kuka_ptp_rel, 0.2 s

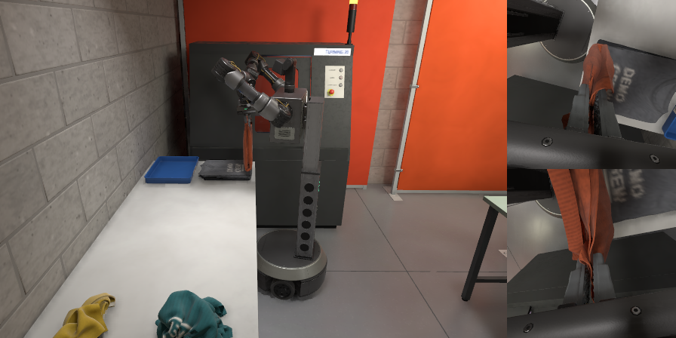R joints 130 21 -100 134 -64 35 -75, 336 -128 370, -10 -2 -99, 97 22 -10, 7. L joints 130 14 -94 138 -57 33 146, 289 76 369, -10 -2 -99, 97 22 -10, 8. Torso joints 797. Base. Camera -195 2069 934, 20 -90 -39, -98 -22 1

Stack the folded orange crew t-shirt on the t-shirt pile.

R: PTP_REL {A1 -1.38, A2 -0.21, A3 -0.71, A4 -0.26, A5 -0.02, A6 -0.96, A7 -0.83}
R: GRIP(4.9)
L: PTP_REL {A1 -1.44, A2 0.06, A3 -0.79, A4 0.02, A5 -0.02, A6 -1.19, A7 -0.78}
L: GRIP(5.5)
